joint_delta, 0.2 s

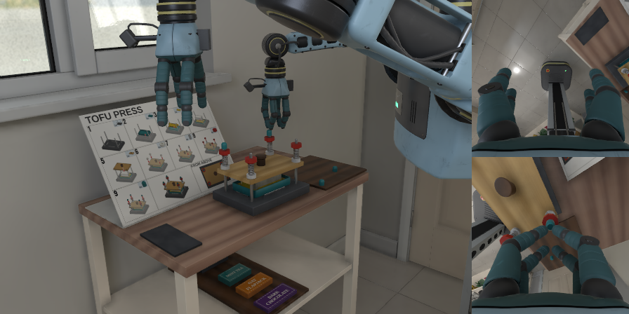R joints 50 102 -53 112 -84 84 -100, 358 -473 184, 0 0 -100, 38 -92 0, 5, tips 19 -11 131, 19 10 131, -19 10 131, -19 -10 131. L joints 118 24 -99 80 -65 98 -34, 495 86 347, 0 0 -100, 0 -100 0, 112, tips 19 66 131, 19 -66 131, -19 -66 131, -19 66 131. Torso joints 687. Base. Camera 335 778 489, 11 -95 -31, -99 -10 -3

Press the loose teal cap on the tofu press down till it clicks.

R500500500500500500500495t500504500i500495500m500495500r500505500 B500500500
